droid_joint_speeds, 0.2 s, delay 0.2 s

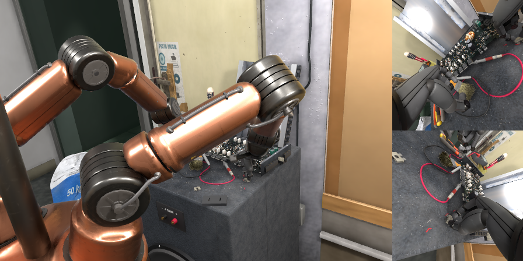R joints 52 48 34 100 -39 13 -34, 517 -299 14, 0 -1 -100, 85 53 0, 0, tips 13 30 104, 14 48 105, 6 37 58, -8 35 51. L joints -57 69 -40 91 51 8 -24, 539 -124 68, -1 0 -100, -97 25 1, 18, tips 14 -18 91, 14 -60 91, 6 -37 63, -8 -34 55. Torso joints 8. Camera -396 -509 579, 85 34 -39, 33 -94 -10

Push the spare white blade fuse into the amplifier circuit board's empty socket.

[-0.89, -0.22, -1.07, 0.28, 0.50, -0.61, 0.54, 1.00, 0.000, 0.000, 0.000, 0.000, 0.000, 0.000, 0.000, 0.000, 0.000, 0.000, 0.000, 0.000, 0.00, 0.00, 0.00, 0.00, 0.00, 0.00, 0.00, 0.78, 0.000, 0.000, 0.000, 0.000, 0.000, 0.000, 0.000, 0.000, 0.000, 0.000, 0.000, 0.000, 0.000]
